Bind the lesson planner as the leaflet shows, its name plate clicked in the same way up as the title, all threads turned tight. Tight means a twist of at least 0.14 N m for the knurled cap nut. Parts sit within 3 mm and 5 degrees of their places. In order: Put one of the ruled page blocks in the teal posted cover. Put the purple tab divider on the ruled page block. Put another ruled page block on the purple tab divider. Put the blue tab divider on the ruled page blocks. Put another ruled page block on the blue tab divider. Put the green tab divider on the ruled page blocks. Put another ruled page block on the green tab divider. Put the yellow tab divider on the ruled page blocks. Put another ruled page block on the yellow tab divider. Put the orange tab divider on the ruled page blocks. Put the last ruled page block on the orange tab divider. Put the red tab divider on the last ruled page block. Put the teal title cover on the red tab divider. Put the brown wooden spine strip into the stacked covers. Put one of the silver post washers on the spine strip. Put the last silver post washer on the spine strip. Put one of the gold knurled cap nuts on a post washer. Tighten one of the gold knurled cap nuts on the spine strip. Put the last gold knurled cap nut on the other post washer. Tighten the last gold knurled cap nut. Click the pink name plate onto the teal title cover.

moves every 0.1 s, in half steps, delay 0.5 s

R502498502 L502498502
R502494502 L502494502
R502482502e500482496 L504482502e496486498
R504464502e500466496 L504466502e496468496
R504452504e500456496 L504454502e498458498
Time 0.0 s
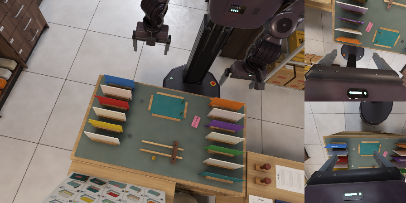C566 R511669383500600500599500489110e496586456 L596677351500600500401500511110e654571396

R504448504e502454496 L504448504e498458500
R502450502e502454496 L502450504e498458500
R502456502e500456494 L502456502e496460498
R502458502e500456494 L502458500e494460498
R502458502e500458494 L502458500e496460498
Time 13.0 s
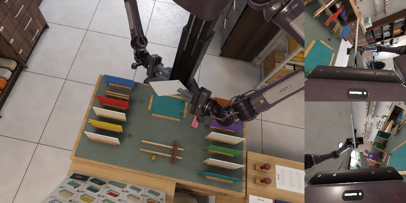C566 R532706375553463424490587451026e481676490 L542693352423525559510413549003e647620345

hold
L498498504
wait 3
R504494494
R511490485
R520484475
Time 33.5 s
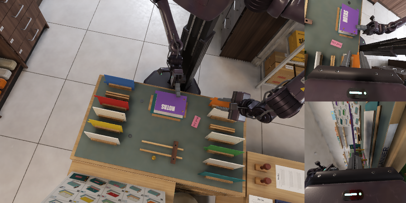C566 R549731362502500400500600500000e522683488 L591700340459580543518461590025e661606361

L520534499492500501500
L508518501
L502504502498500500500
L500498504498500500500
L500498504
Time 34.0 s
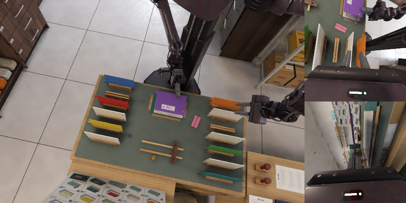C566 R549731362502500400500600500000e522683488 L610709338456583534519472594025e666603369

hold
R500504502502500500500 L500504502496500500500
R500512502506500498500 L500510502492500501500
R500518502508500499500 L498520504484500503500
R500522504508500499500 L500528504478500504500
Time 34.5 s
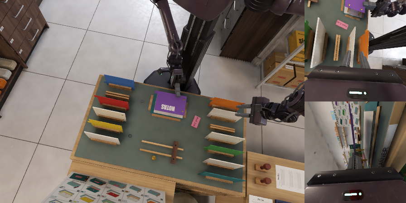C566 R548731362502500400500600500000e522683488 L611711338455584532519474595025e666603369

R500520504508500499500 L500532504475500506500
R500514502506500498500 L500530502476500504500
R500508502 L500522502480500503500
L500514502488498503500
L500506502494498502500
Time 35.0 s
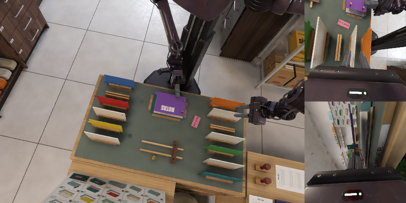C566 R549734362502505400501600505000e522683488 L611715338454585525520483596025e666603370

hold
R500498502
R500498502500500500510 L500498502500500500474
R500498502500500500508
hold
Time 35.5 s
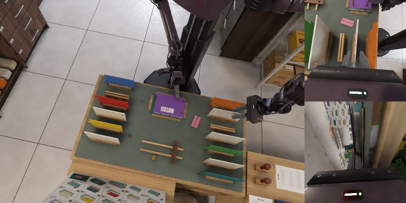C566 R548737362502508400502600508000e523683487 L611722338451586510519500598025e668602374

hold
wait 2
R498498504 L498496504
R493498516 L498480504
R486498529 L500460504
R481492543 L498434506e511486543
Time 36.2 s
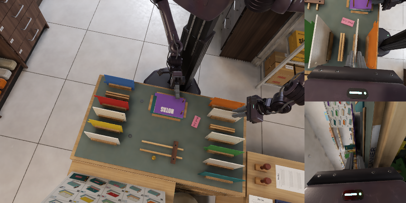C566 R549737362502508400501600508007e522683487 L611722337451587510519500598003e668602374

R479482547 L490414505
R483466543 L479402507
R486448533498500500519e487486549 L467404510504500500500
R486444523494494504500 L445418512512498503500
R485448515488490505500 L425438515522496508500
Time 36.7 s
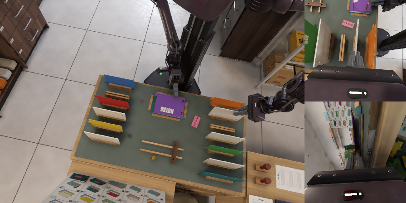C566 R546737367502509400501600509007e520682492 L611714337451587509519500598003e670599380

R483458509483486507500 L413460516531494508500
R486468503481484507500 L409478516535492509500
R484474499481484507500 L411488516535492509500
R486476501481484507500 L415490518535490511500
R486478503481482507500 L422494521533490510500
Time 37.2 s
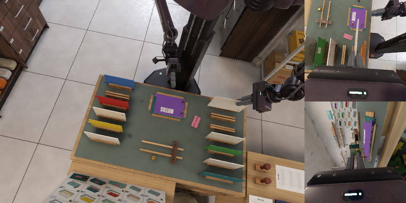C566 R542726375505506400499600506007e515679503 L601692340450586513518495598003e671595388

R486478503481482507500 L428498519533492508500
R488476503481484507500 L430502519535492509500
R488476501481484507500 L435506515533490510500
R486478501481484509500 L439510516533490510500
R488478503481484509500 L443512516533490508500
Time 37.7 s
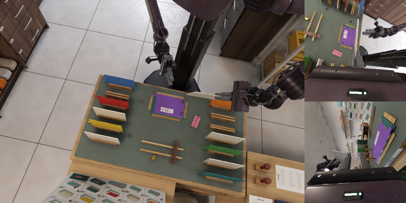C566 R538718375520490402494599489026e503678503 L577687344441573536512464593003e667602371

R488478505481482507500 L443512516533490508500
R486478505481482507500 L443512516535492509500
R486480503481484507500 L445512516535492509500
R488480503481486507500 L447512512531490508500
R492484503488488505500 L461508509524492508500
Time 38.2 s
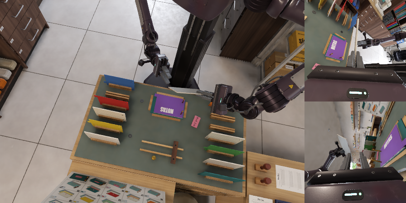C566 R534712375536476410490595470026e493678499 L559689348432553552509436577003e658608356

R496488504492492503500 L475504508516494505500
L487502507
L498498504502500500500
hold
L500498502
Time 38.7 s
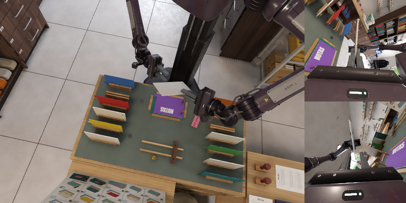C566 R531706375551464422490588453026e482676491 L543693351425528560510415552003e646617344

hold
R504494494
R511490485
R520484473
R524482468
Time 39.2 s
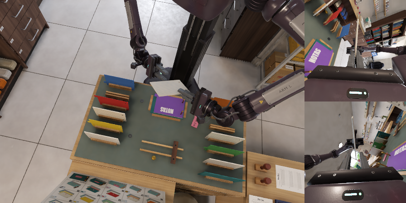C566 R531705375553463423490587451026e482676490 L542693351424525560510413549003e645618343

R522482471
R513488481
R507492492
R502498500
hold
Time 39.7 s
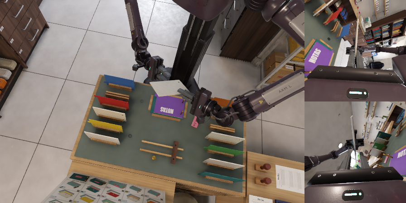C566 R535703369553463423490587451026e483677487 L542693352424525560510413549003e645618343

R500498504498498500474
hold
R500498502500500500500
hold
hold
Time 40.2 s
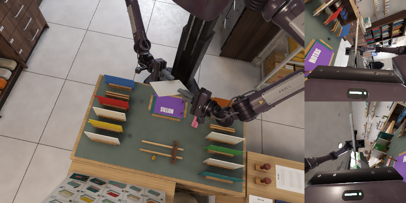C566 R537701366553463423490587451026e484678485 L541693352424525560510413549003e645618343

hold
hold
hold
L500498504500500500523
hold
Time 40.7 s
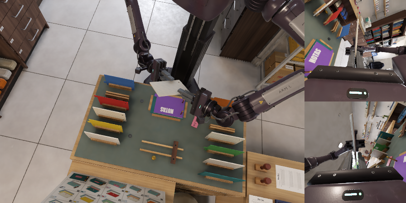C566 R537701366553463424490587451004e484678484 L542693351424525560510413549003e645618343

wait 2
L500500502
hold
L502498502
L510494495
R500500504 L523490486
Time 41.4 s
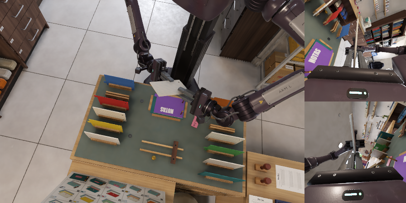C566 R537701366553463424490587451003e484678484 L541693352424525560510413549026e645618343

R493506514500502498500 L538488475494502498500
R490514521504504498500 L546488471490506495500
R499526514510512495500 L533494480484512493500
R510532501517520491500 L516502495479518488500
R521534491521524489500 L510508503475520486500
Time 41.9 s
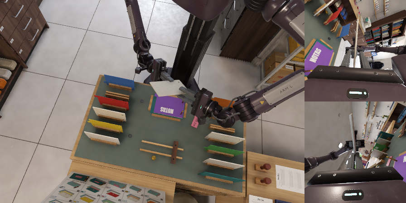C566 R536701366553463424490587451003e484678484 L544693350424525560510413549026e646617344

R523534488523524490500 L510508503473520486500
R523534488523524490500 L508506503475518486500
R523534490523526488500 L508506501475518486500
R523536492523526488500 L510508501475520486500e483490485
R525536492523524490500 L510506501475520486500
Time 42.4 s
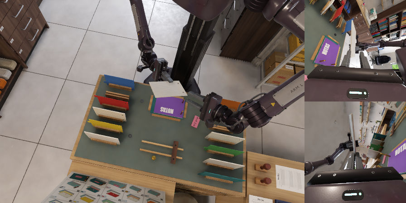C566 R538708367540470414490592463003e492680490 L552692345434541563509422561026e647614345

R523534492523524490500 L508504501475518486500
R521532491521522489500 L510506501477516486500
R516524495517518493500 L506504500483514491500
R510514497510512497500 L504502502488510493500
R504506500506506498500
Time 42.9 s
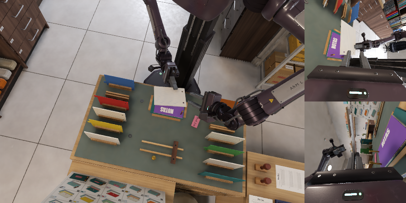C566 R544719364516487402495599486003e510682493 L555694344451563560513437577026e644612342

hold
hold
hold
R502504502498498500500
R502512502
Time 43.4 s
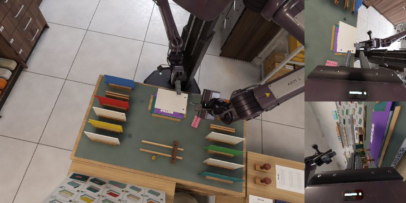C566 R548725362501500400499600500003e522682492 L556696344463575555517447583026e642612340

R500514504
R500514504
R500512504
R500512504 L498498504
R500512502 L482496503502496502500
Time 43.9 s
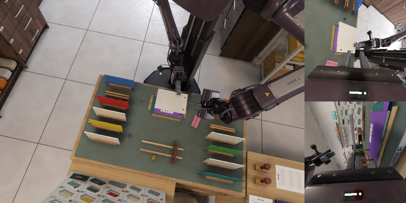C566 R548726362502500400499600500003e522682492 L556696344463575555517447583026e642612340

R500510502 L462494503504492506500
R500504502 L433490505509488511500
L407486505513484515500
L395484505513482517500
L395484507513482515500
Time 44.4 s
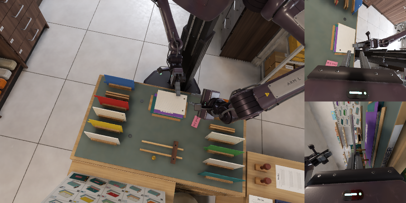C566 R548730362502500400500600500003e522683489 L555695344462574555516447583026e641612340

L395484511509482515500
L397488517505486512500
L402496531499490510500
L407504542494496506500e439516480
L416512554486502499500e427512479
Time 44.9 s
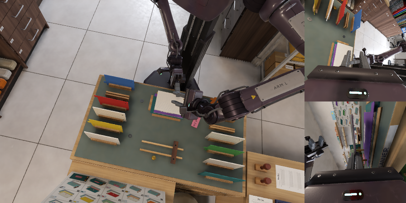C566 R548731362502500400500600500003e522683489 L534693344447564556512440579026e635614336

L423518563480506495500e417508480
L433524571477510490500
L441526574473512488500
L445528574471514486500
L447530568471514488500
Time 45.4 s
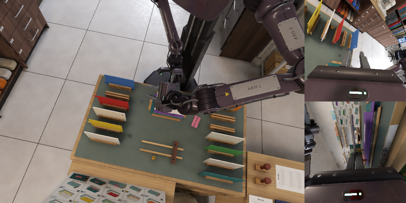C566 R548731362502500400500600500003e523683489 L507692352438559552511441580026e621620330

L452540555472510492500
L461550541476508494500e417508516
R500500502 L476546524484504497500e439510516
L485534511490502499500
L496520506
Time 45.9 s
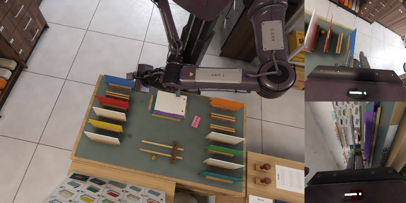C566 R548731362502500400500600500003e523682489 L489700371451576543515459590026e596622327

R502498502500500500500
hold
hold
R500510502504500498500 L500504502494500502500
R500522502508500499500 L500512502490500501500
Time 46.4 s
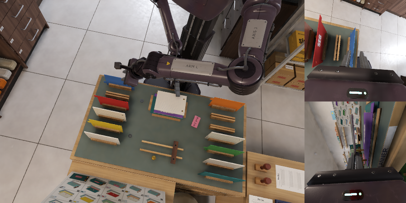C566 R548731362502500400500600500003e523683489 L481711378456584532519474595026e577625331

R500524502510500499500 L502522502484500503500
R500522502510500499500 L502530502478500504500
R502512502506500498500 L502532504475500506500
R502504502 L502532502476500504500
L500524500482498503500
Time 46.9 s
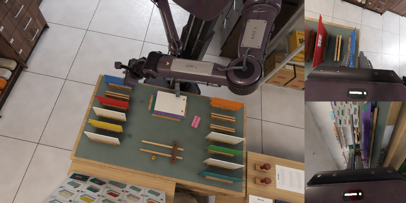C566 R548733362502503400500600503003e523683488 L481713378455584529519477595026e576625331

L500514502488498503500
R500498502 L502506502
hold
hold
R500498502500500500510 L500498502500500500474
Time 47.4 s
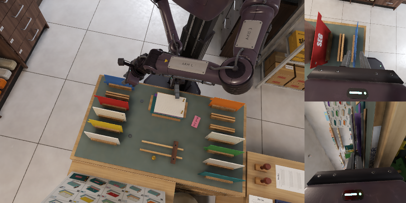C566 R548737362502508400502600508003e523683488 L481721378452587512519498598026e572628333

R500498502500500500507
hold
hold
hold
hold
R500500504 L502496502
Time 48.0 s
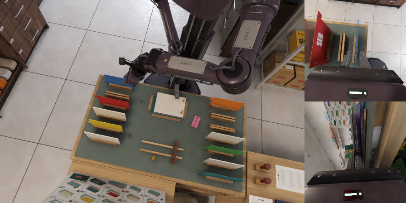C566 R548736362502508400502600509003e523683488 L481722378451587509519500598026e572629333

R495500516 L502484502e498484496
R488498529 L502464502
R481492541 L502440502
R479484547 L508420501
R483466541 L516408499e521450483
R488448533498498502516 L526406494500500500500e531446482
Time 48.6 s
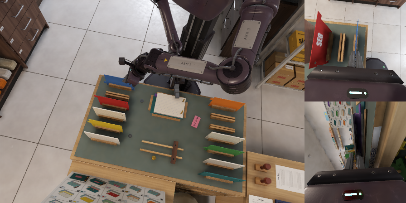C566 R548737362502508400502600508010e523682489 L481721378451587510519500598001e572627333

R488444523494494504500 L538416479506500500500e555456482
R487448517488490505500 L547432463514498503500e586468480
R487458507484486505500 L552456444522494506500
R488468501481484507500 L555476428528492506500
R488474499481484507500 L556488424530494506500
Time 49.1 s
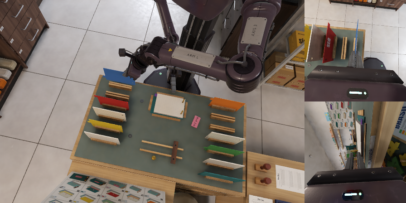C566 R543731373503508400501600508010e517679502 L484702378451586510519500598001e577616329

R488476499481484507500 L555488426530494508500
R488478501479482507500 L555490434531492508500
R486478503479482507500 L556494446533492508500
R486480503481484509500 L557498462533492508500
R488478501481484509500 L558502478533492508500
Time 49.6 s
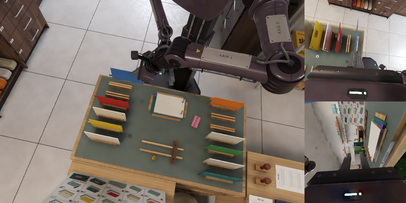C566 R539720375514496401496600496026e505678504 L497688363447582522515483597001e606613327

R488478501481484507500 L557506492531492508500
R486478503481484507500 L556510502531492508500
R488480503481484507500 L555512510533492508500
R488480503481484507500 L553512514533492508500
R488478503481484507500 L553512516533492508500
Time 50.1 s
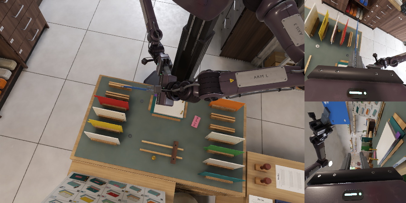C566 R536714375530481407491597477026e495678500 L512687348438567541511455589001e628615333

R488480503483484507500 L555512518533492508500
R490486503488488505500 L555512518533492508500
R494490504492492503500 L551510516532492506500
R498494504496496502500 L539508511524494506500
L525506510514496505500
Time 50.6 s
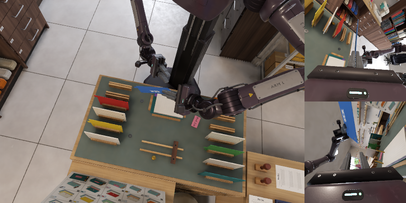C566 R532708375545468417490591459026e485677493 L528690348430547554509431571001e640617339

L512502507506498502500
L502500504502500500500
hold
hold
R506496494
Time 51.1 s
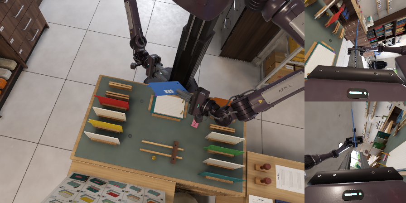C566 R531705375553463424490587451026e482676490 L540693351424528559510415552001e645618343

R515490483
R522484473
R526480468
R524482472 L500498502
R517488481
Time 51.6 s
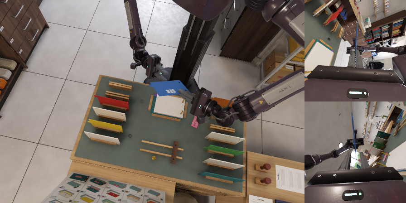C566 R530705375553463424490587451026e482676490 L542693352424525560510414549001e645618343

R509494493
hold
hold
R500498502500500500474
hold
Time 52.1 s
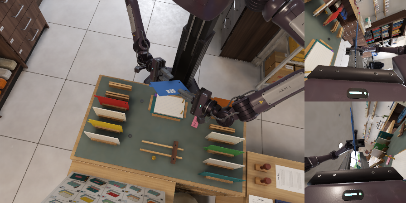C566 R537701367553463424490587451026e484678484 L542693351424525560510414549001e645618343

hold
hold
hold
hold
L500498504500500500525
hold
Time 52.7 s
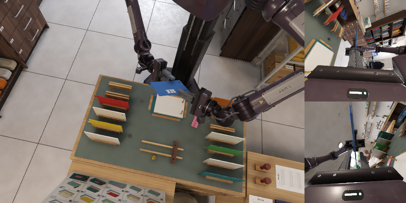C566 R537701366553463424490587451022e484678484 L542693351424525560510414549001e645618343

hold
hold
hold
hold
L502498500
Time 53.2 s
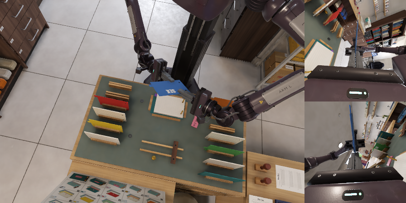C566 R537701366553463424490587451000e484678484 L542693352424525560510413549003e645618343

L511494493
R498500506 L523490486
R493508514 L538488475496502498500
R490516521502504498500 L544488471490506495500
R499526514510512495500 L533496480483512491500
R510532501519520491500 L518502495477518488500
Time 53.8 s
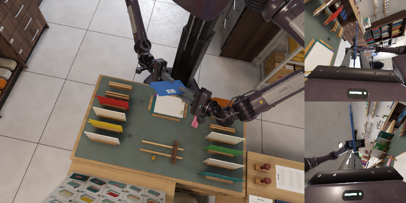C566 R537701366553463424490587451000e484678484 L542693351424525560510413549025e645618343

R519534491521524489500 L510506503475520486500
R521534489523526488500 L508508503475520486500
R521536489523526488500 L508508503475518486500
R523534490523524490500 L510506503475518486500
R523534490523524490500e572508509 L510506501475520486500
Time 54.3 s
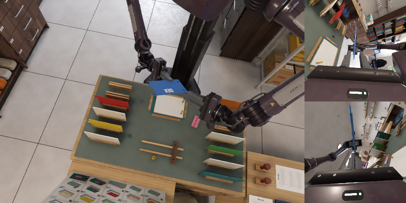C566 R537706368547466419490590457000e489679489 L551692345429534561509418556025e648615345

R523536492523524490500 L508506501475520486500e483492485
R521536491523524490500 L508506501475518486500
R519532491521524489500 L508504499477516486500
R516524495517518491500 L508504501483514489500
R512516499510512495500 L504502502488510493500
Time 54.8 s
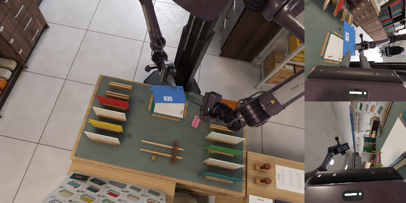C566 R543716365524481405492597479000e507682493 L554694345446557562511432573025e645614343

R504508500506506498500
hold
L500498502
hold
hold
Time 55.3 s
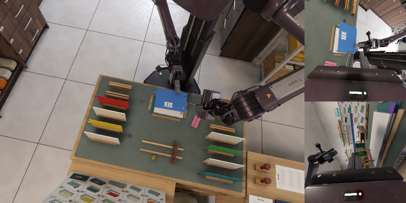C566 R548724362503498400499600498000e522682492 L556695344462574556516446583025e642612340

R500504502
R500510502498498500500
R500512502
R500514502
R500514502
